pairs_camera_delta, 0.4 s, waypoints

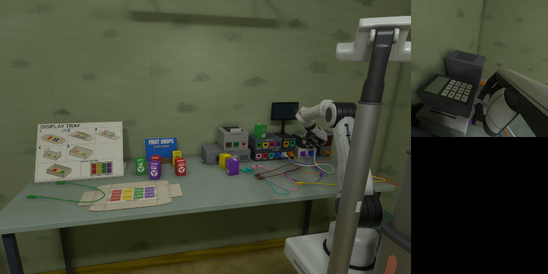R 667 57 1594, -8 76 65, 99 -2 14, 1, tips 24 51 153, 25 83 157, 9 64 89, -14 62 79, -31 59 72. Base. Camera 1391, 1 -96 -27

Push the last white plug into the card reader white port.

position x=-4 y=-3 z=+8 rotation rx=+0.0 ry=-0.2 rz=-0.2 grip=-1 thumb thumb_x=+3 thumb_y=+22 thumb_z=-11 index index_x=+6 index_y=-25 index_z=-16 middle middle_x=+0 middle_y=+0 middle_z=+0 ring ring_x=+0 ring_y=+0 ring_z=+0 little little_x=+1 little_y=+0 little_z=+0 | base forward=-1 left=+0 turn_left=+0.0
